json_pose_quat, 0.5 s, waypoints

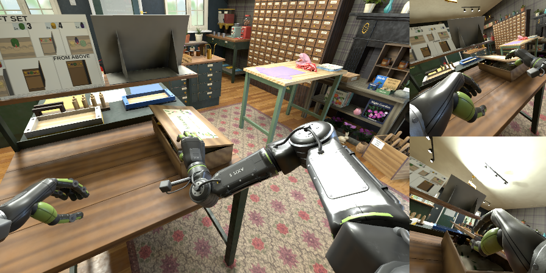R 619 -211 153, 90 -2 -43, 41 -27 87, 19, tips 16 30 124, 21 63 125, 4 64 125, -12 63 121, -28 65 110. L 480 94 176, 16 -54 -83, -89 29 -35, 31, tips 15 -24 124, 21 -69 125, 4 -70 125, -12 -70 121, -27 -72 109. Base. Head -28 34. Camera 101 -31 553, 73 -39 -56, -47 -88 1
{"right": {"position": [0.619, -0.211, 0.153], "rotation": [0.329, 0.679, 0.505, 0.418], "gripper": 0.019, "thumb": [0.016, 0.030, 0.124], "index": [0.021, 0.063, 0.125], "middle": [0.004, 0.064, 0.125], "ring": [-0.012, 0.063, 0.121], "little": [-0.028, 0.065, 0.110]}, "left": {"position": [0.480, 0.094, 0.176], "rotation": [0.086, 0.527, -0.798, 0.279], "gripper": 0.031, "thumb": [0.015, -0.024, 0.124], "index": [0.021, -0.069, 0.125], "middle": [0.004, -0.070, 0.125], "ring": [-0.012, -0.070, 0.121], "little": [-0.027, -0.072, 0.109]}, "base": [0.000, 0.000, 0.000], "head": [-0.488, 0.592]}

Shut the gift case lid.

{"right": {"position": [0.620, -0.206, 0.144], "rotation": [0.336, 0.659, 0.528, 0.418], "gripper": 0.016, "thumb": [0.015, 0.033, 0.123], "middle": [0.004, 0.063, 0.125]}}
